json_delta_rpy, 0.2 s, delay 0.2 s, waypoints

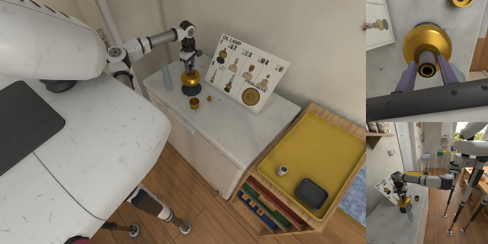R 776 201 168, 0 0 -100, -100 -2 0, 42. Base. Camera 131 -335 818, 40 42 -82, 62 -78 -9

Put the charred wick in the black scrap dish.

{"arm": {"position": {"x": -0.1, "y": 0.0, "z": 27.4}, "rotation": {"roll": 0.4, "pitch": 0.0, "yaw": -0.3}, "grip": 0.22}, "base": {"forward": 0.1, "left": -0.4, "turn_left": 0.0}}
